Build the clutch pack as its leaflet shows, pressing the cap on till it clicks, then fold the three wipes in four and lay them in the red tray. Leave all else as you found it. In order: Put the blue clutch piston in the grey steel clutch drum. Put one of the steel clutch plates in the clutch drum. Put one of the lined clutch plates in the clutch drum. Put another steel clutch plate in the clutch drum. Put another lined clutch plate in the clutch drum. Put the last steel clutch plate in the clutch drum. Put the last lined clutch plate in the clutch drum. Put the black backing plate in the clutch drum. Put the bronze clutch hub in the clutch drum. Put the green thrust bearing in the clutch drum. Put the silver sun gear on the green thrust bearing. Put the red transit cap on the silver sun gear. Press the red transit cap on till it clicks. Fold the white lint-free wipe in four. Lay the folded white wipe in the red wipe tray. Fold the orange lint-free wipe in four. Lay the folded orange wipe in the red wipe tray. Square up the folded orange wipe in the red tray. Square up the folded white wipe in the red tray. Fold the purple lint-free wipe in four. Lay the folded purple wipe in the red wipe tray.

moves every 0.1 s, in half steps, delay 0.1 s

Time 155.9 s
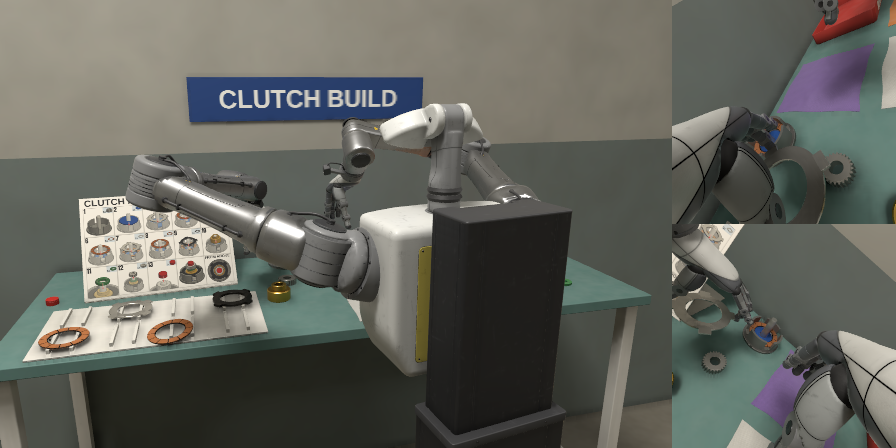C514 R500589603500600500463500593104t509490633i525612635m507613635r489613631e592543608 L449611620502600506449506414104t507525626i527363622m507390637r485360620e410546513

L528496581501504501500
L525494581
L524494580
L524494580e555518578
L524494583e563520581
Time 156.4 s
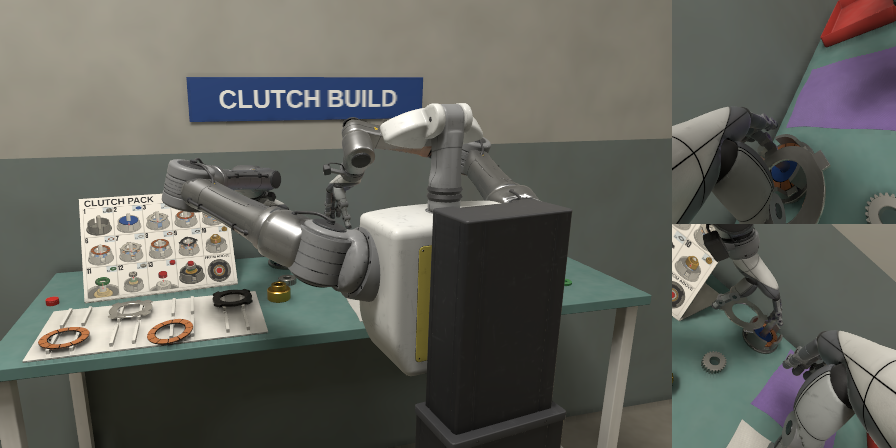C514 R500589603500600500463500593104t509490633i525612635m507613635r489613631e592543607 L455611643502600505447506415104t507525626i527363622m507390637r485360620e421552534

L524492583e569526581
L524496580e576532580
L522506575e582538577
L518522565e582544566
L510542537e554542545
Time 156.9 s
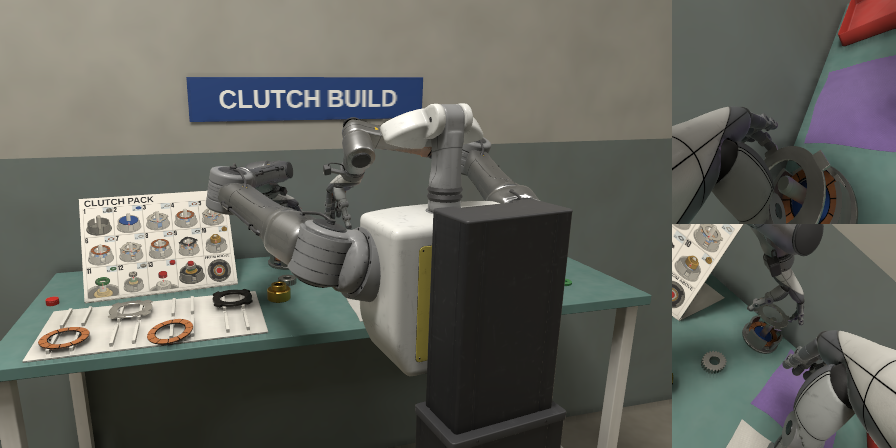C514 R500589603500600500463500593104t509490633i525612635m507613635r489613631e592543607 L461612662503600505447506415104t507525626i527363622m507390637r485360620e437557550

L503560511
L497556497
L497544494
L502524496
L503512497
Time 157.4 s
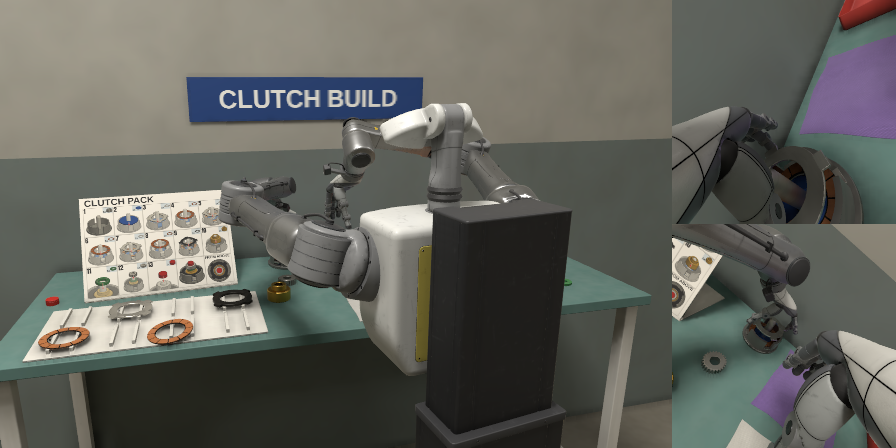C514 R500589603500600500463500593104t509490633i525612635m507613635r489613631e592543607 L461626666502600506447506415104t507525626i527363622m507390637r485360620e442567555

L503502497
L502502496
hold
hold
hold
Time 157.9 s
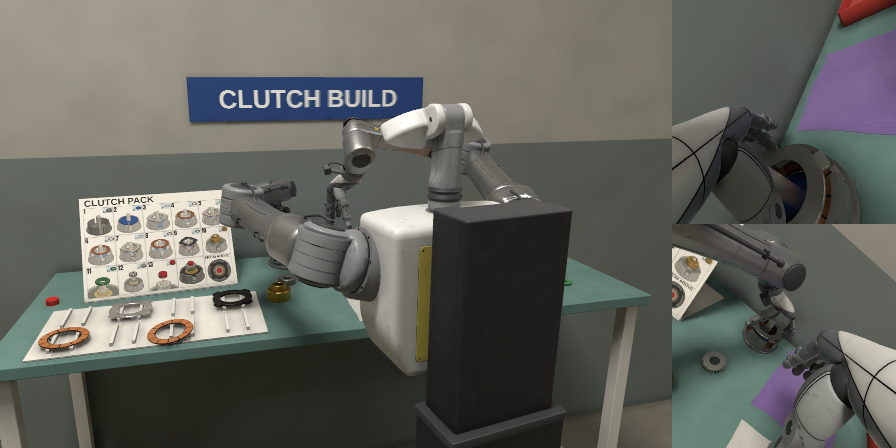C514 R500589603500600500463500593104t509490633i525612635m507613635r489613631e592543607 L461628666502600506447506415104t507525626i527363622m507390637r485360620e442568555

hold
hold
L502494493
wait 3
L503496494
L506498494
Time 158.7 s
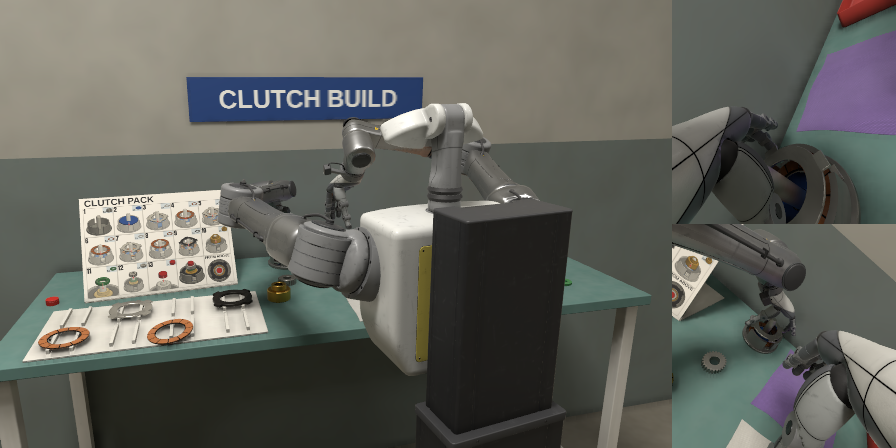C514 R500589603500600500463500593104t509490633i525612635m507613635r489613631e592543607 L461627665502600506447506415104t507525626i527363622m507390637r485360620e442568555

hold
L502500496
L502502496
L502502496
L502502496
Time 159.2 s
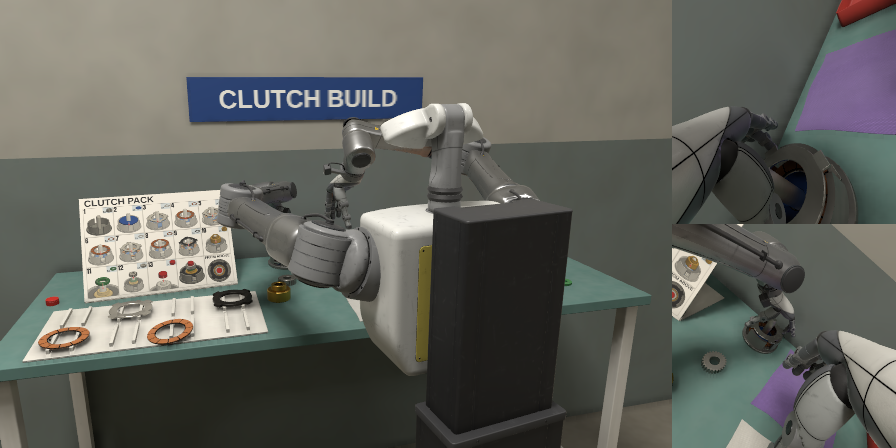C514 R500589603500600500463500593104t509490633i525612635m507613635r489613631e592543607 L461628665502600506447506415104t507525626i527363622m507390637r485360620e441568554

L502502496
L503504497
L503506497
L502508496
L502508496
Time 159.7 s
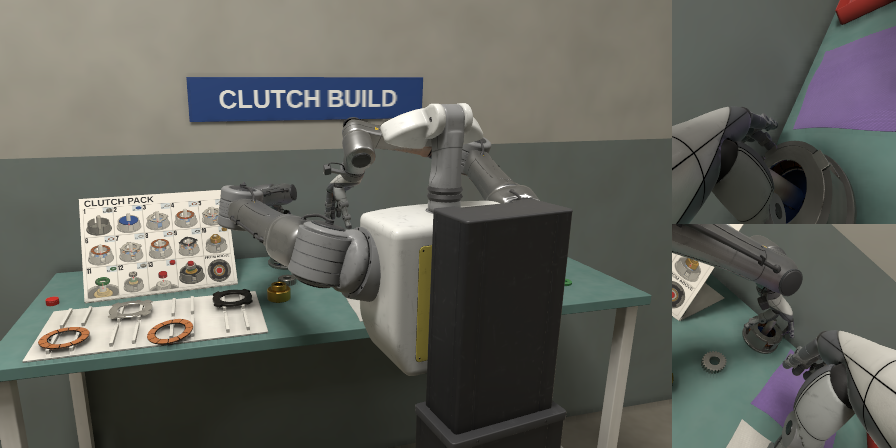C514 R500589603500600500463500593104t509490633i525612635m507613635r489613631e592543607 L461631665502600506447506415104t507525626i527363622m507390637r485360620e441569555

hold
hold
hold
Lt501495502i500499499m500507500
Lt500499500i500499500m500501500
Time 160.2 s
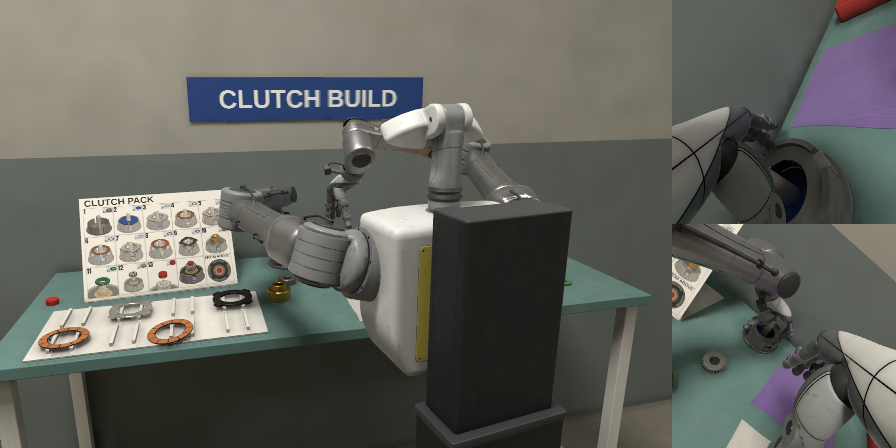C514 R500589603500600500463500593104t509490633i525612635m507613635r489613631e592543607 L461631665502600506447506415104t507525626i527363622m507390637r485360620e441570555

Lt500501500m500499500r500499499
Lt500502500i500498499
Lt500503499i500498498m500500499r500498499
Lt500504498i499502501m500493496r501503501
L502500496t500507493i499502499m500487492r503505499
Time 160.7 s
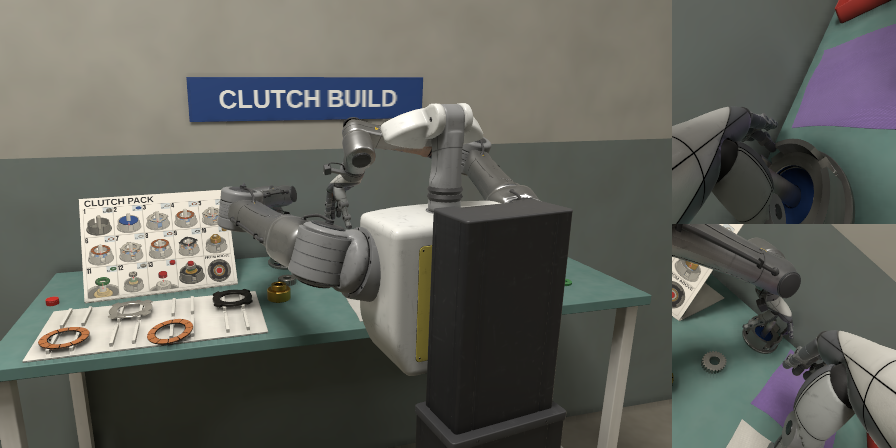C514 R500589603500600500463500593104t509490633i525612635m507613635r489613631e592543607 L461631665502600506447506415104t507528625i526365624m507387635r485359620e441570555

Lt499510491i499499496m499484489r503506498
Lt499510491i499496494m499488491r502499495
Lt499509492i499499497m500490492r501500497
Lt500502498i499501500r500501499
Lt500498500i500503501r500502500
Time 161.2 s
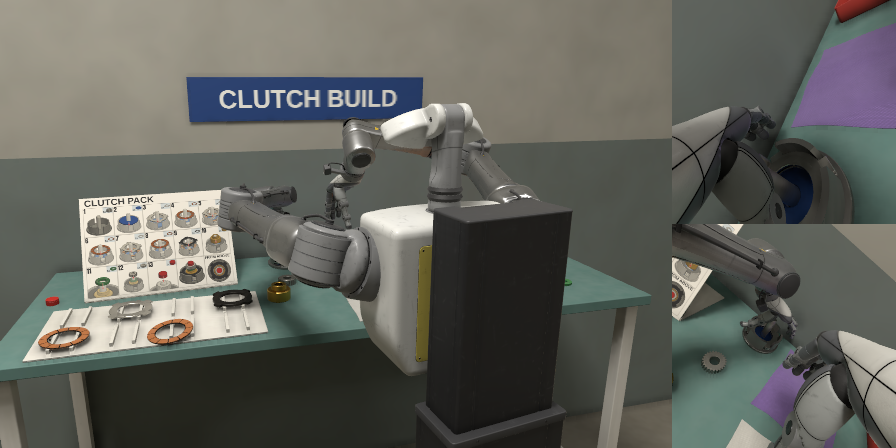C514 R500589603500600500463500593104t509490633i525612635m507613635r489613631e592543608 L461632665502600506447506415104t506538616i525364619m507368622r488364616e441570555

Lt500497502r500501500
Lt500497502
Lt500497502
Lt500497502
Lt500497501
Lt500498501
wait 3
Le503532503
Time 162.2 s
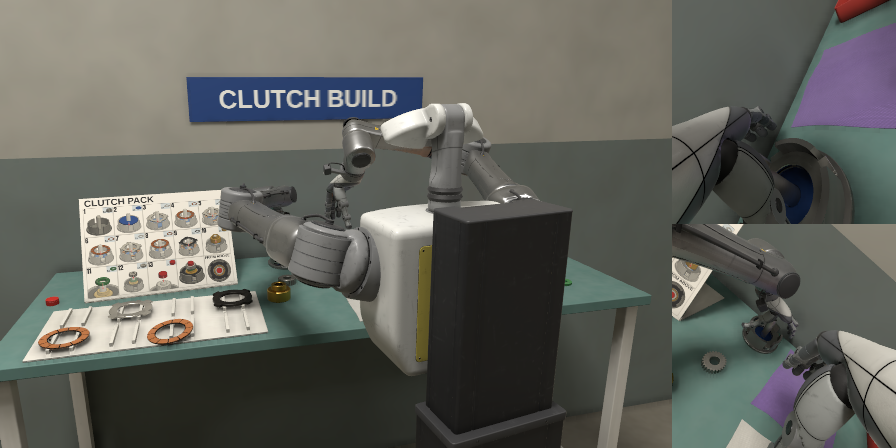C514 R500589603500600500463500593104t509490633i525612635m507613635r489613631e592543607 L461632665502600506447506415104t507531620i525366620m507366621r488365617e441570555

Re499506501 Le503552503
L502500496e506556503
Le511558503
Le517558506
Le522552509
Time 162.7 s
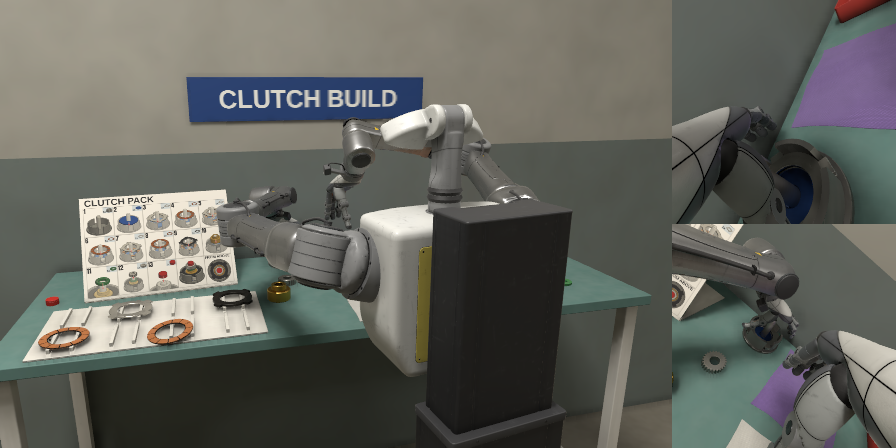C514 R500589603500600500463500593104t509490633i525612635m507613635r489613631e592543607 L462631665502600506447506415104t507531620i525366620m507366621r488365617e441581554

L503498497e530552508
Le534546512
L502496496t500499504i500503503m500503503r500504503e531534512
L502488496t501493507i500507506m500507506r500507506e525516512
L503476497t501489506i500510508m500510508r500510508
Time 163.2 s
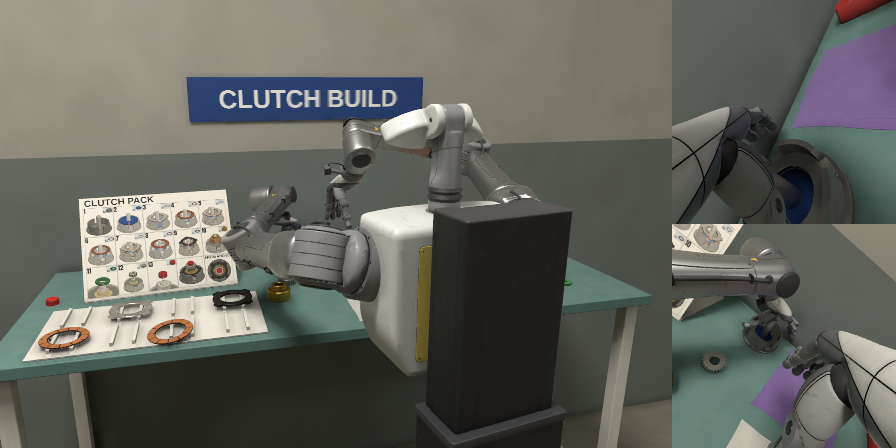C514 R500589603500600500463500593104t509490633i525612635m507613635r489613631e592543608 L461631665502600506448506415104t506530623i525368622m507368622r488367618e446594555

L503460497t501488505i500511508m500511508r500511508
L502442496t501492503i500511507m500511507r500511507
L502428496i500511506m500511506r500511506
L497422486i500511505m500511504r500511504
L494424467500496500500t500498501i500511503m500511502r500511502
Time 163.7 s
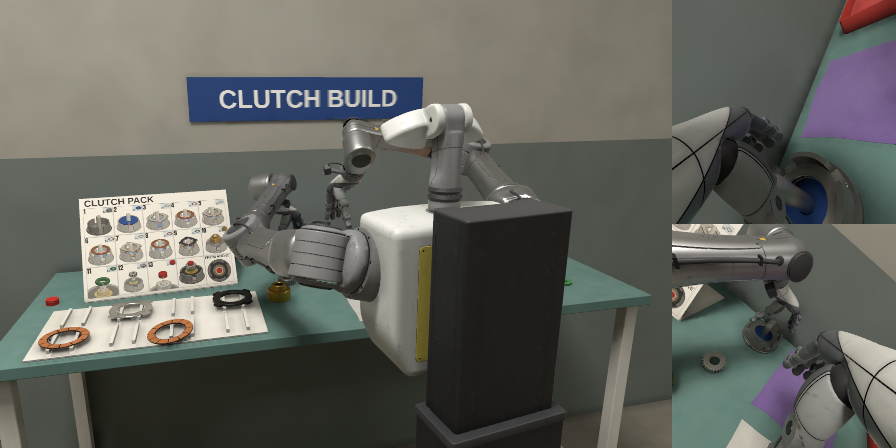C514 R500589603500600500463500593104t509490633i525612635m507613635r489613631e592543608 L461620665502600506447506415104t508517630i525383632m507383633r488383629e446589556

L487444443497492500500t501495503i500511501m500511501r500510501
L482474420497490500500t501492504i500506500m500505500
L480494406496490498500t501490503i500503500m500503500
L475500402494488500500t502490502
L475502402494488500500t500496501i500503500r500501500
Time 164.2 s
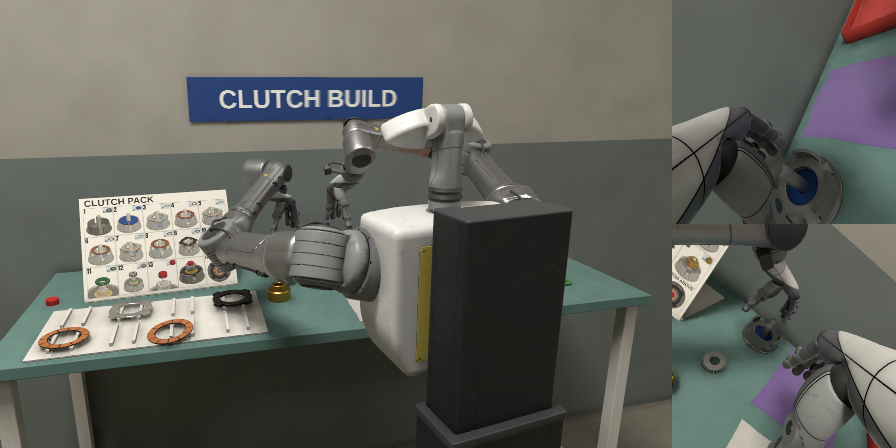C514 R500589603500600500463500593104t509490633i525612635m507613635r489613631e592543608 L457608647501600505455505411095t509507634i525397635m507396635r488396631e427593541

L477502403494488500500t500485503i499510501m500506500
L477502403493486498500t500499500i500499500m500501500
L475502405494484497500t500500499i500497500
L472504405496482498500
L470506405496480498500t500501499
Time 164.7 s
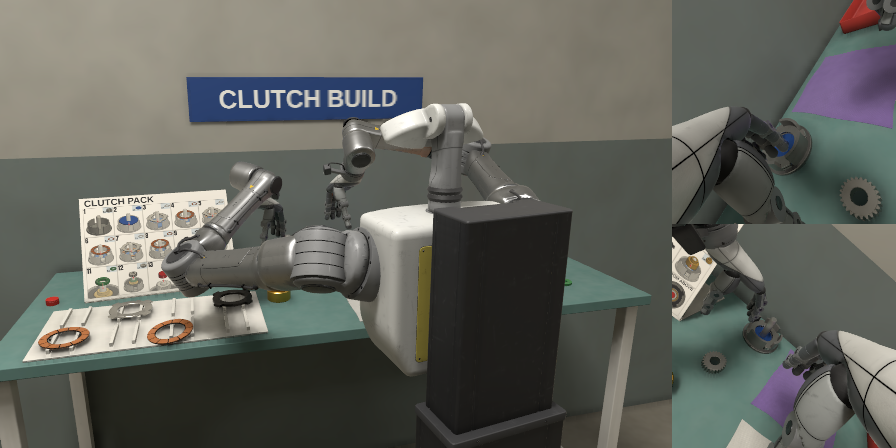C514 R500589603500600500463500593104t509490633i525612635m507613635r489613631e592543608 L450608624500600503466503406085t510500635i525399636m507399635r489397631e416599525

L465506406496478496500t500486502i500509501m500504500
L462506409497474494500t500500499i500499500m500499500
L460508409499470496500t500502499
L458508410499468496500
L458508410499468496500t500502500
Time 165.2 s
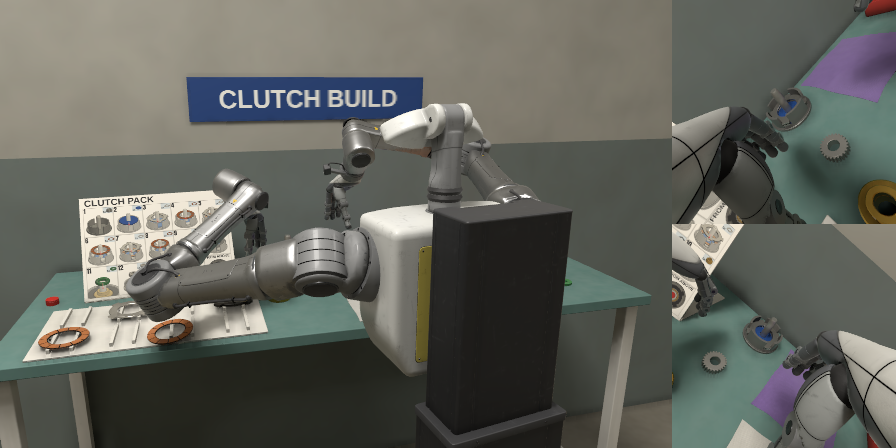C514 R500589603500600500463500593104t509490633i525612635m507613635r489613631e592543608 L440610599503600503488503401084t511499634i525399636m507398635r489397631e405603502

L457510411499468496500
L457510411500468497500
L457510411500466497500
L457510411499466496500
L457508411500466494500
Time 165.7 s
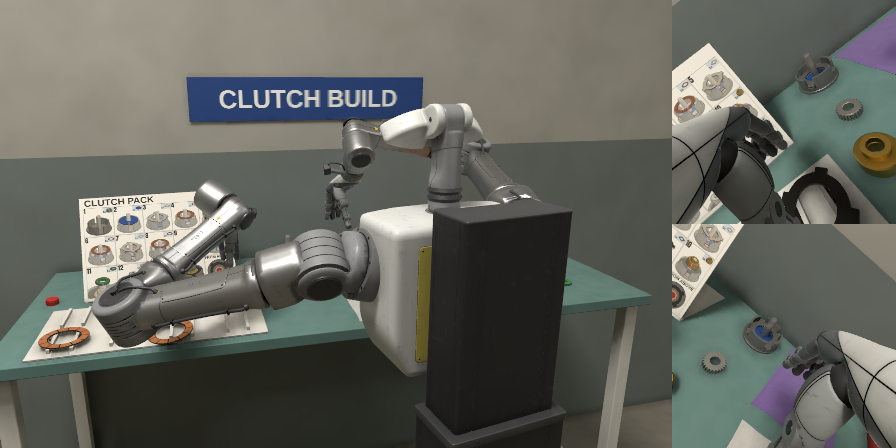C514 R500589603500600500463500593104t509490633i525612635m507613635r489613631e592543608 L427613574505600506522505402087t510501634i525397636m507397635r489397631e400602469

L455510410500466494500
L457510408500466497500
L457510411500466497500e518486403
L457510411499466496500
L457510411499468496500
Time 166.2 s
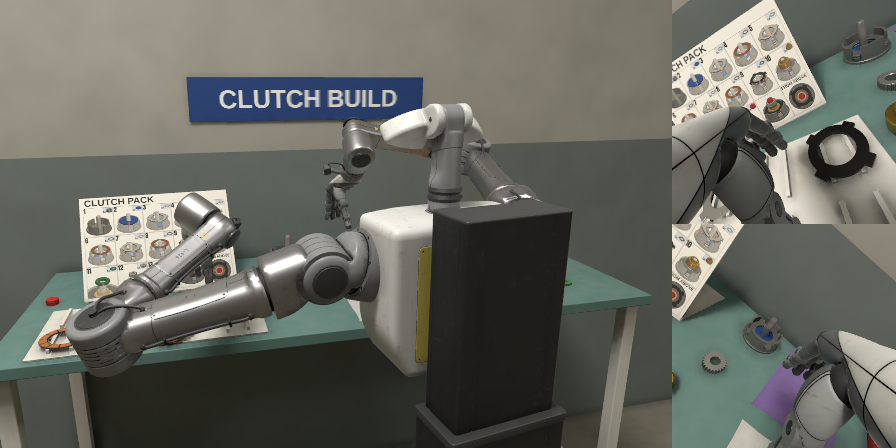C514 R500589603500600500463500593104t509490633i525612635m507613635r489613631e592543608 L415615551507599510551505414087t510501634i525397636m507397635r489397631e404601441

L457512411499466496500
L461520418499466499500e532492420
L469532436499470499500e523414406
L481540457499476499500e515382423
L495544477499482499500e506420463
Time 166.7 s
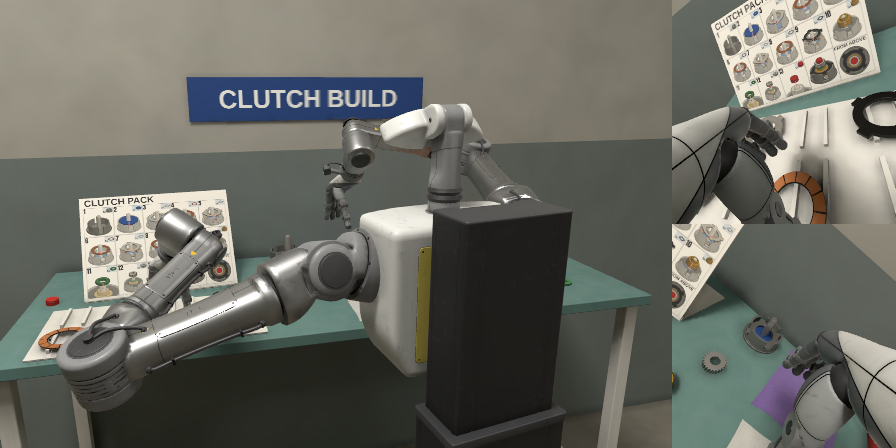C514 R500589603500600500463500593104t509490633i525612635m507613635r489613631e592543608 L404621531507599513573503432087t510501634i525397636m507397635r489397631e412591419

L502544493499486501500e499470493
L500530500499492501500e496496507
L501516499500496500500e498504504
L503506497
hold
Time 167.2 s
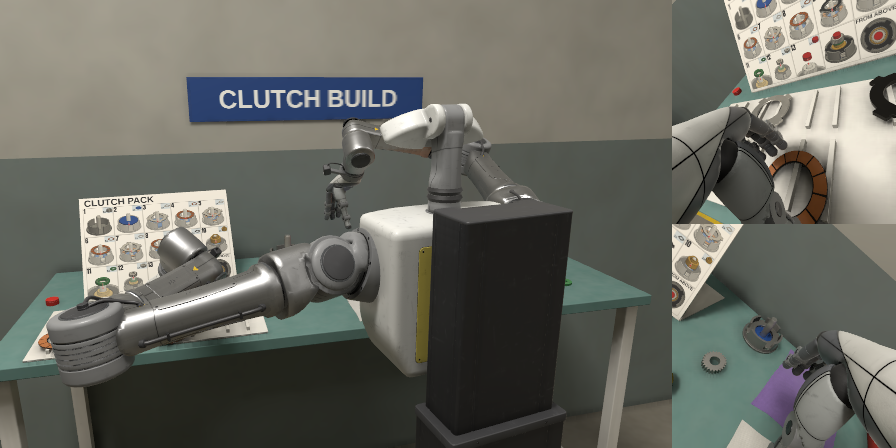C514 R500589603500600500463500593104t509490633i525612635m507613635r489613631e592544608 L404630530506599513579503439087t510501634i525397636m507397635r489397631e412588418

hold
hold
hold
hold
L503498500
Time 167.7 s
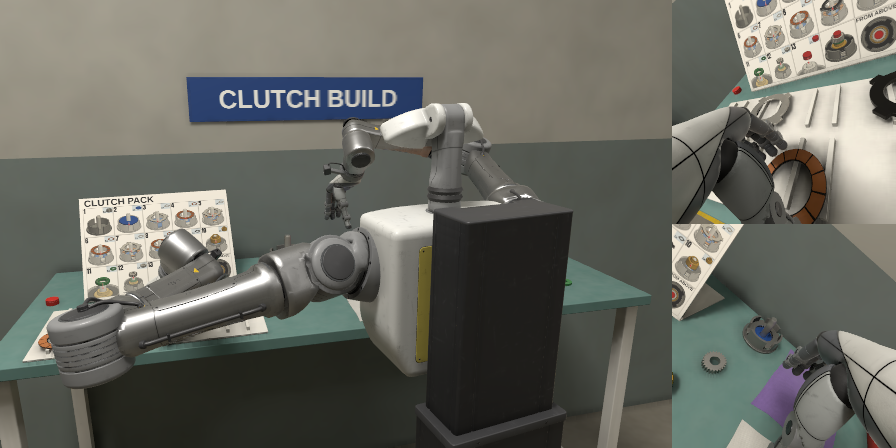C514 R500589603500600500463500593104t509490633i525612635m507613635r489613631e592544608 L404630530506599513579503439087t510501634i525397636m507397635r489397631e412589418

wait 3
Li500495500m500487499r500489499
Li501483495m499482498r498483496
Li501483495m499483498r497483495
Li501483494m499488498r497483494
Li501485493m500492499r499488495
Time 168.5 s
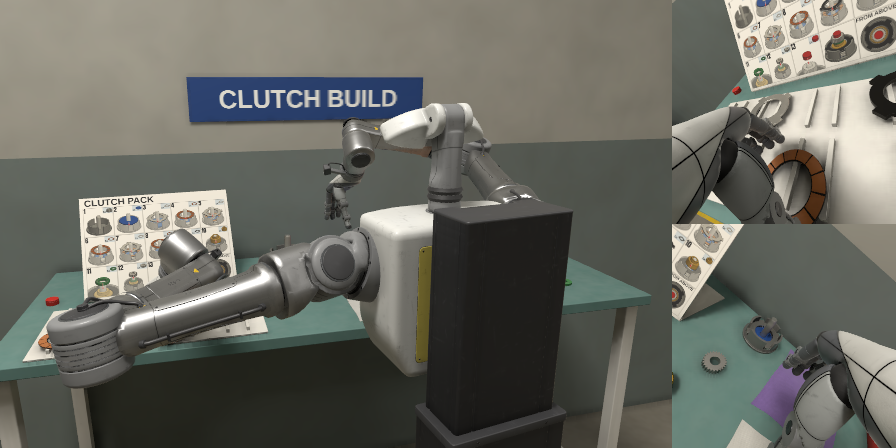C514 R500589603500600500463500593104t509490633i525612635m507613635r489613631e592544608 L404630530506599513579503439104t510501634i526380631m506379634r486379627e412589418

Li501488493m500493499r500491496
Lr500493497
hold
Lr499496499
Lr500497499
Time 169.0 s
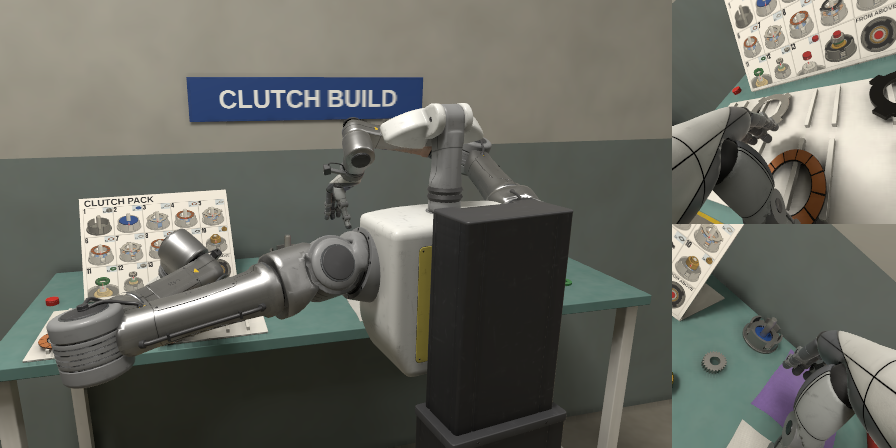C514 R500589603500600500463500593104t509490633i525612635m507613635r489613631e592544608 L404630530506599513579503439104t510501634i527366624m506370632r485365622e412589418

Lr500498499
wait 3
L501500499
L501504499
L501508499
L501512499
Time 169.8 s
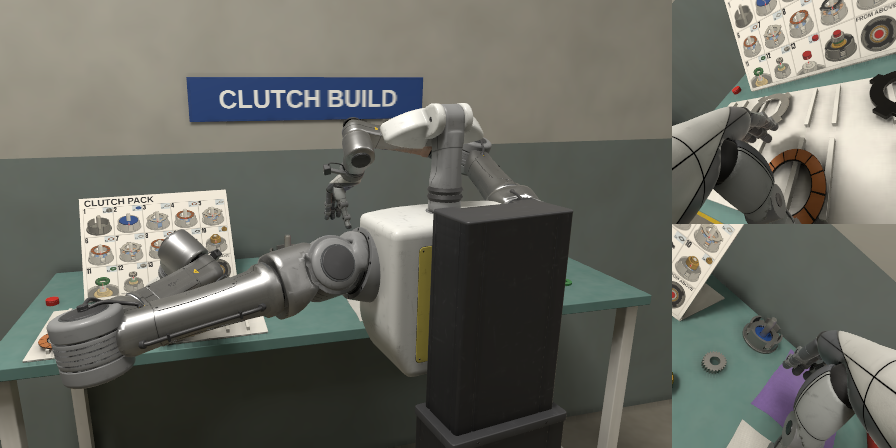C514 R500589603500600500463500593104t509490633i525612635m507613635r489613631e592544608 L404631530506599513579503439104t510501634i527366624m506370632r485362621e412589418

L503512497
L503514497500500500500
L503516497499500499500
L501512499
L501508499
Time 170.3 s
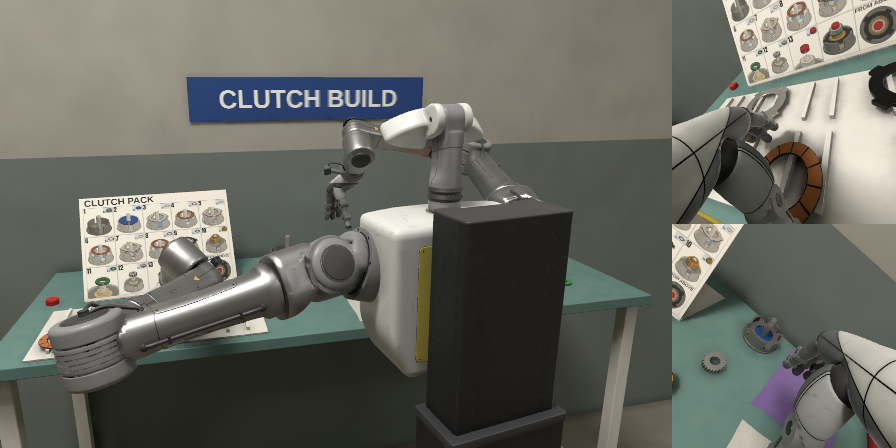C514 R500589603500600500463500593104t509490633i525612635m507613635r489613631e592543608 L404635529507599512579502439104t510501634i527366624m506370632r485362621e412591418

L503504500
L504502499
hold
hold
L501498499
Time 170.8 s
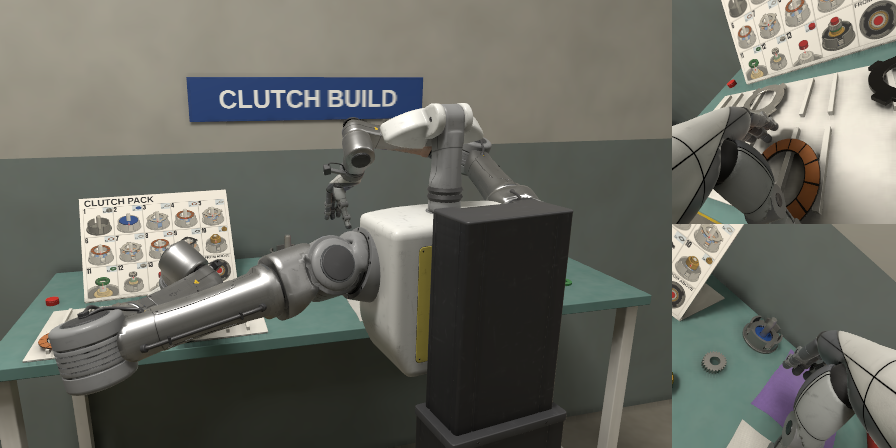C514 R500589603500600500463500593104t509490633i525612635m507613635r489613631e592544608 L404637529507599512579502439104t510501634i527366624m506370632r485362621e412591418

hold
Lm501511502
Lm501518505
Lm501518504
Lm501518502
Lm501518502
Lm501518501
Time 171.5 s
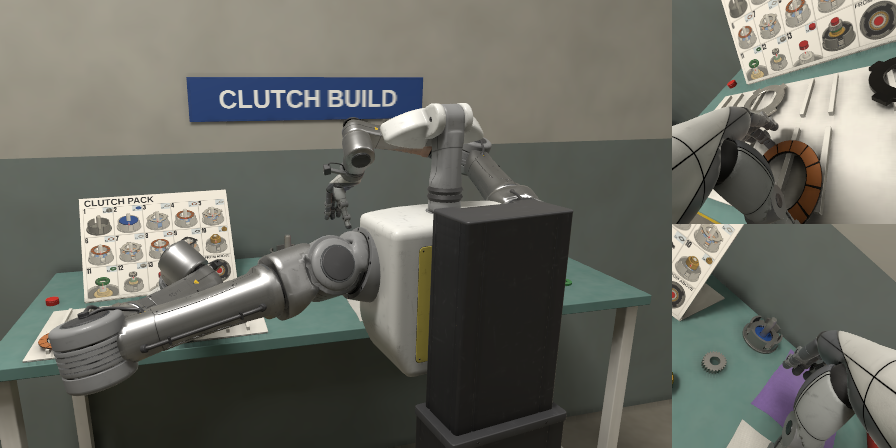C514 R500589603500600500463500593104t509490633i525612635m507613635r489613631e592543608 L404637530507599512579502439104t510503633i527366624m507385636r485362621e412592418

Lm500518501
hold
Lt501492501
hold
hold
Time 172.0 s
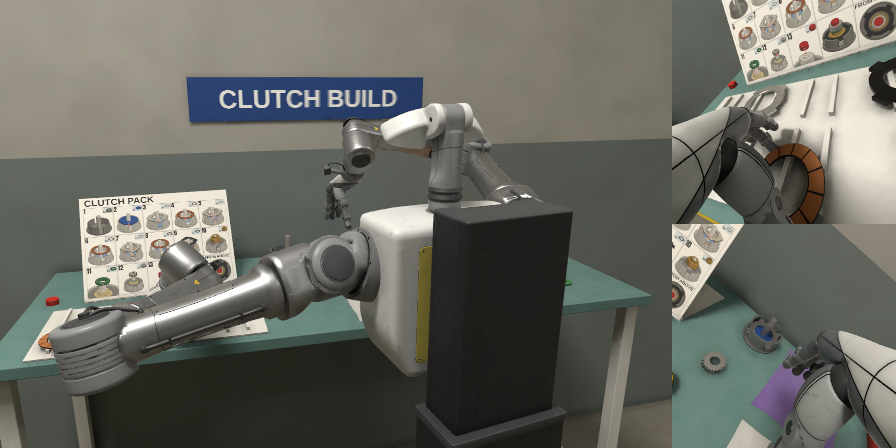C514 R500589603500600500463500593104t509490633i525612635m507613635r489613631e592544608 L404637530506599513579503439104t509508632i527366624m508391636r485362621e412592418

hold
L503498497
L503494500
L503492500
L501490501
L503486500
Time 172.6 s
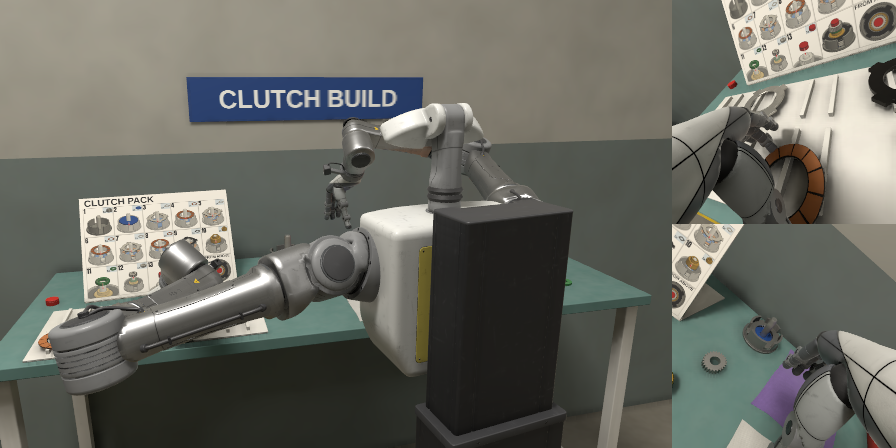C514 R500589603500600500463500593104t509490633i525612635m507613635r489613631e592544608 L404636530507599512579502439104t509509631i527366624m508393637r485362621e412591418

L501484501
L500484500
L500484500
L503486500
L503488500
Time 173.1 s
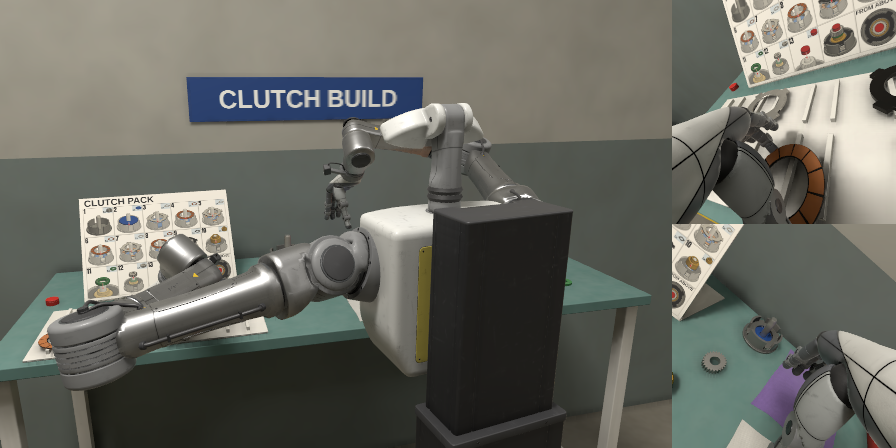C514 R500589603500600500463500593104t509490633i525612635m507613635r489613631e592543608 L403633530507599512579502439104t509509631i527366624m508393637r485362621e412590419

L503490500
L501492499
hold
L501496499
hold
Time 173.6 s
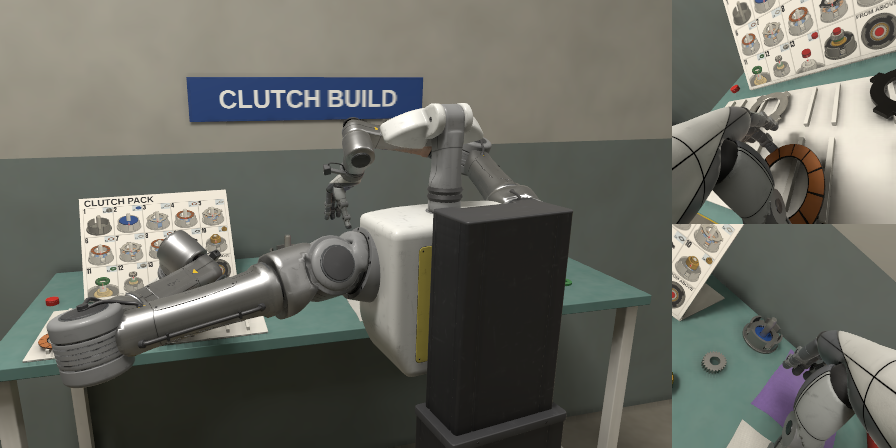C514 R500589603500600500463500593104t509490633i525612635m507613635r489613631e592543608 L403631530507599512579502439104t509509631i527366624m508393637r485362621e411589419

hold
L504492502
L507486507
L510474513
L512464519
L516454529499504501500
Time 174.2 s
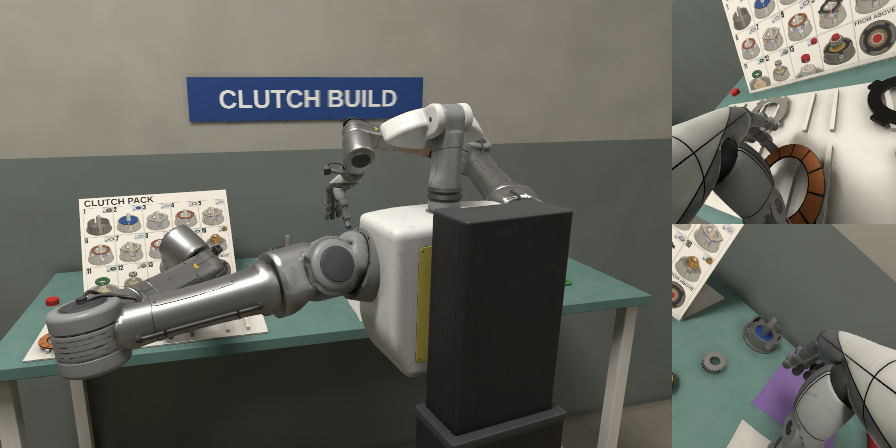C514 R500589603500600500463500593104t509490633i525612635m507613635r489613631e592543608 L404628533507599512579502439104t509509631i527366624m508393637r485362621e410587421

L522450540499510501500e474438542
L523458547499520501500e479430542
L524468549498528504500e485430542
L524478546497532506500e489432544
L523486544497532506500e493426545
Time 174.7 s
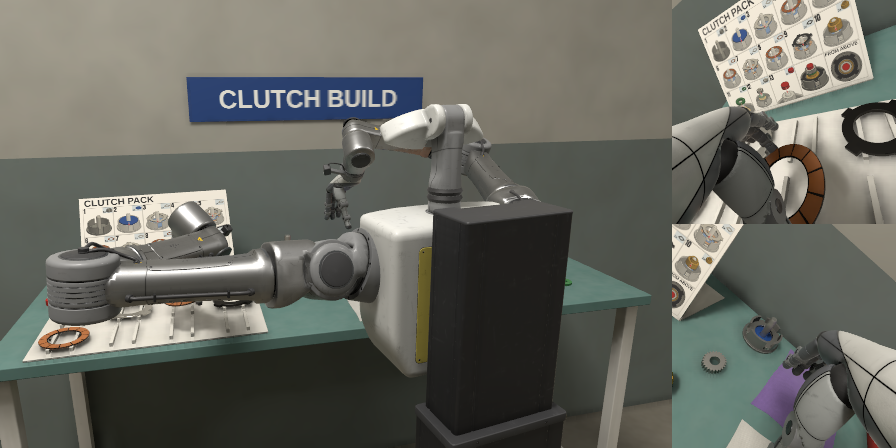C514 R500589603500600500463500593104t509490633i525612635m507613635r489613631e592543608 L410618545506599508566502425104t509509631i527366624m508393637r485362621e405568434

L522490543498532504500e503402544
L522488540498532504500e527344554
L520488539498530504500
L523488542498530504500
L527490543499532501500
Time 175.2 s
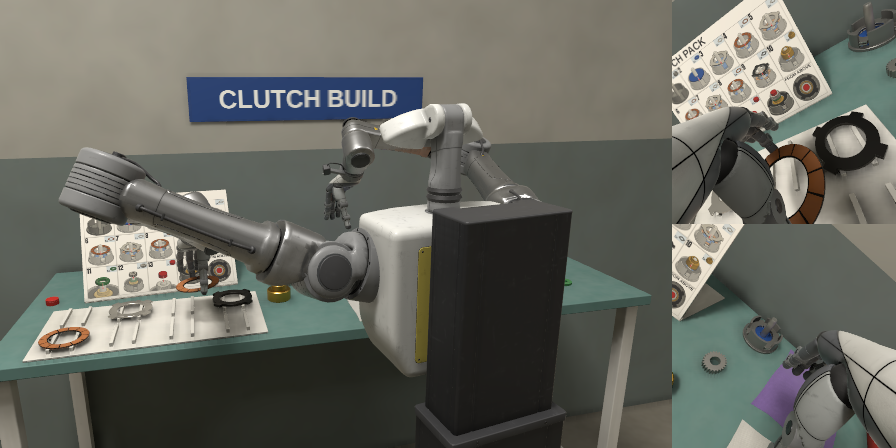C514 R500589603500600500463500593104t509490633i525612635m507613635r489613631e592543608 L415616557503600503542502409104t509509631i527366624m508393637r485362621e413530450

L526492544500532503500
L524492546500532503500
L529492547500532503500
L533490552500534503500e522470573
L536490555501534501500e518480571
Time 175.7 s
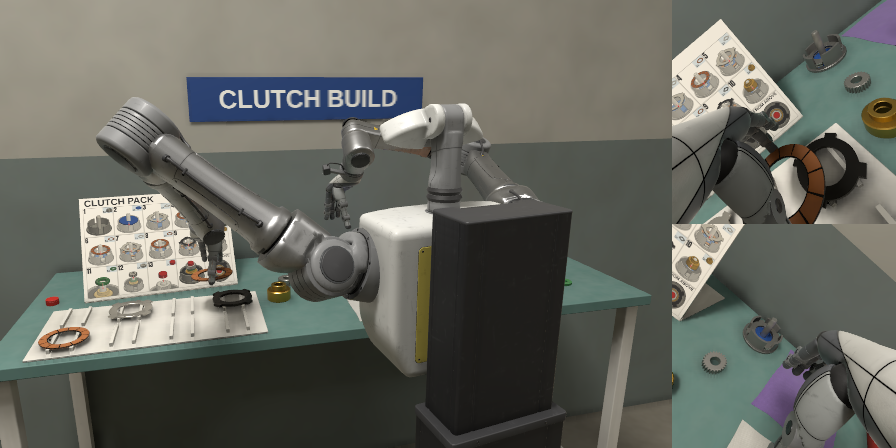C514 R500589603500600500463500593104t509490633i525612635m507613635r489613631e592543608 L422614570501600501513501401104t509510631i527366624m508393637r485362621e420517468

L535492557503532503500e522482573
L537492559503532503500e532480580
L540492565503532503500e531488581
L541492563504528502500
L529496539503518500500
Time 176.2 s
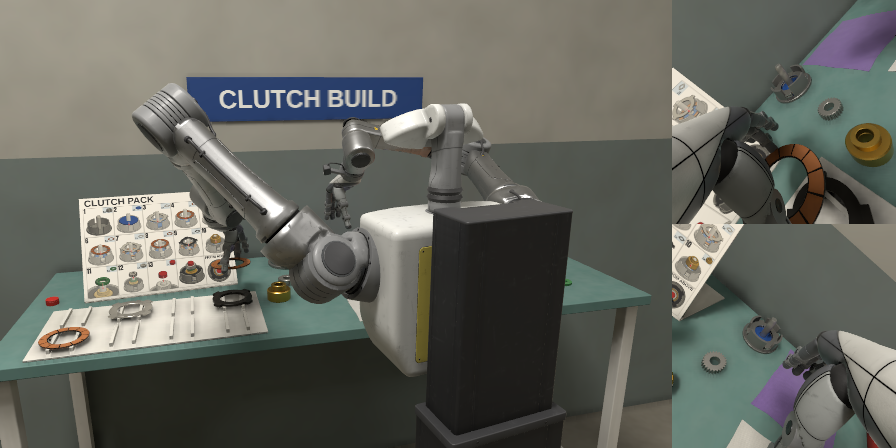C514 R500589603500600500463500593104t509490633i525612635m507613635r489613631e592543608 L432613587499600502484502401104t509509631i527366624m508393637r485362621e426514487

hold
hold
hold
hold
hold
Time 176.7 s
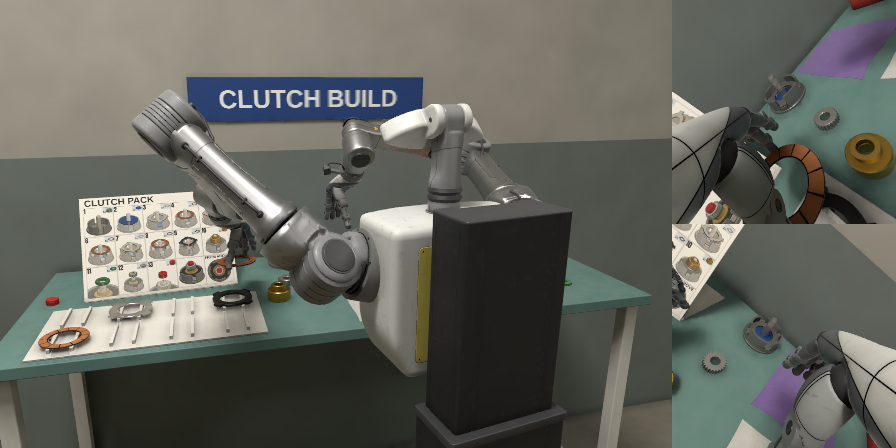C514 R500589603500600500463500593104t509490633i525612635m507613635r489613631e592543608 L433613588500600503481503402104t509510631i527366624m508393637r485362621e425516487

L504498499
L504498499
L506498497
hold
hold
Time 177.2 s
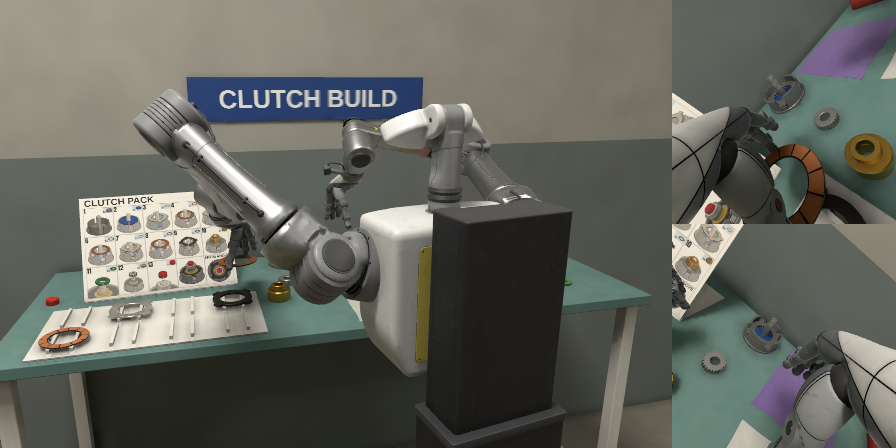C514 R500589603500600500463500593104t509490633i525612635m507613635r489613631e592543608 L433613588500600503481503402104t509510631i527366624m508393637r485362621e425516487

hold
L522496529501514501500
L540494559503526503500
L544496572501530501500
L544494572503528500500e473574556
L533494552503518500500e472568538
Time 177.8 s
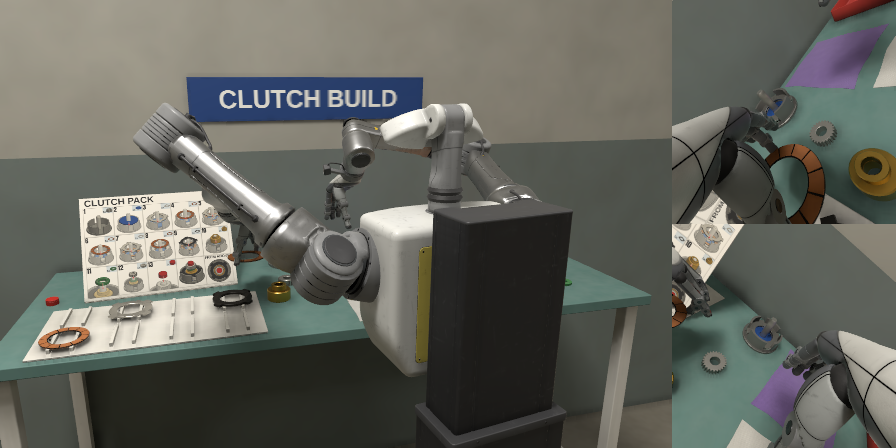C514 R500589603500600500463500593104t509490633i525612635m507613635r489613631e592543608 L440612600499600504464503407104t509510631i527366624m508393637r485362621e420528497

L514494520
L504494502
hold
L504498499501500499500
hold
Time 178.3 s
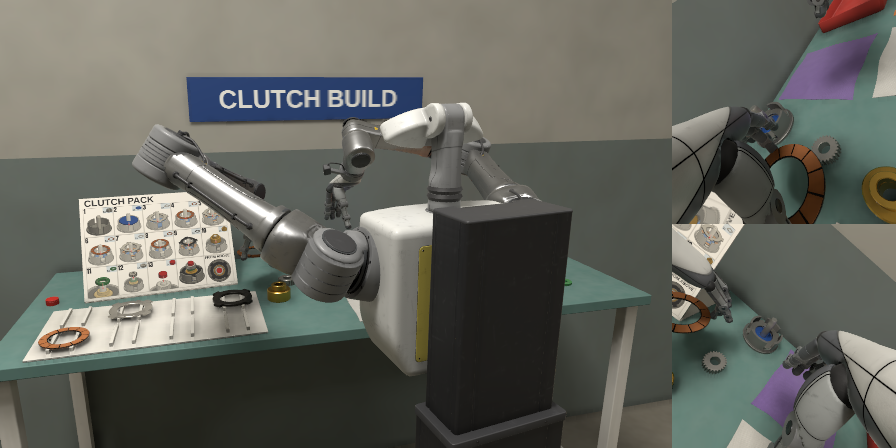C514 R500589603500600500463500593104t509490633i525612635m507613635r489613631e592543608 L443612605499600505459504409104t509510631i527366624m508393637r485362621e418532499

hold
hold
L503496497
L503494497
L502494496
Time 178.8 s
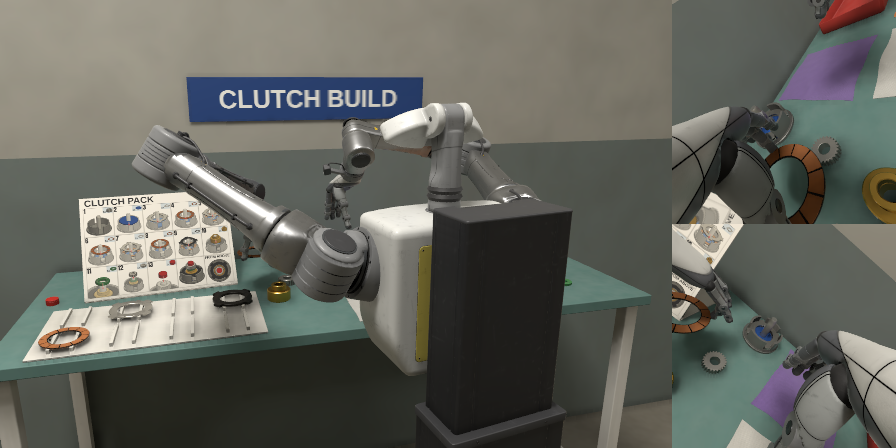C514 R500589603500600500463500593104t509490633i525612635m507613635r489613631e592543608 L443612605500600505459504409104t509510631i527366624m508393637r485362621e418532499

hold
hold
hold
L502498496
L499498490e504494502
L492498480500498500500e504488493
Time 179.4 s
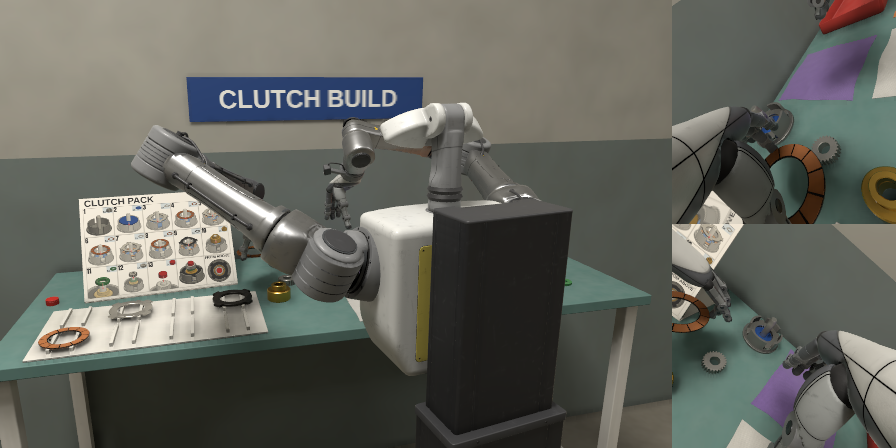C514 R500589603500600500463500593104t509490633i525612635m507613635r489613631e592543608 L442612605500600505459504409104t509510631i527366624m508393637r485362621e418532498

L487496471e500490483
L481496463499496501500e491498473
L477496456499494501500e485502464
L472496447499494501500e485500456
L467498443497494500500e490494454
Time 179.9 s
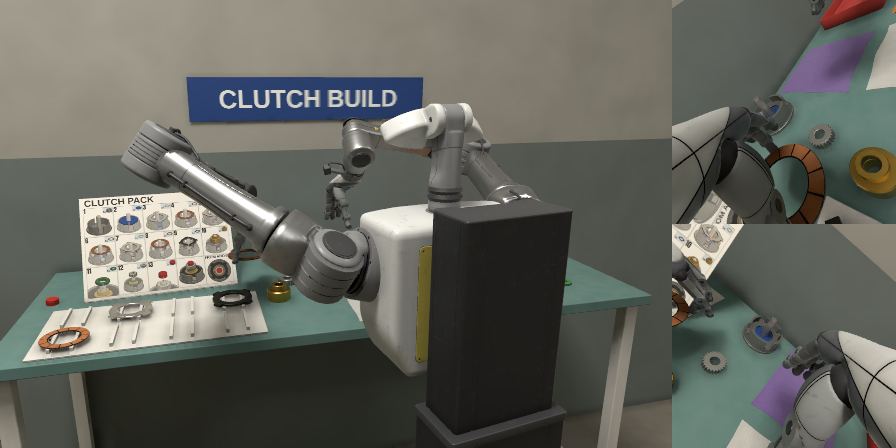C514 R500589603500600500463500593104t509490633i525612635m507613635r489613631e592543608 L436612594499600504463504407104t509510631i527366624m508393637r485362621e415529488

L467498443497494500500e493492455
L470498443497494500500e491498453
L470498443497494500500
L467496443497494500500
L467496443497494500500e491506450
